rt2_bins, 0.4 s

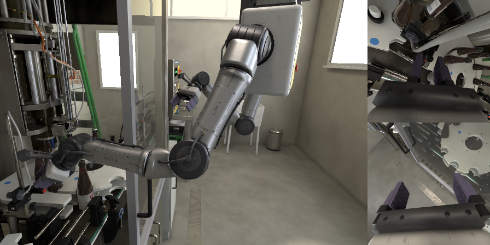R 367 27 1348, 23 73 -64, 96 -28 2, 94. L 543 590 1189, 70 25 -67, 64 -64 43, 27. Base. Camera -110 918 1555, 44 -85 -28, -88 -46 3

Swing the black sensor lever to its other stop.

0 128 128 128 128 128 128 0 135 130 122 129 129 127 255 128 128 128
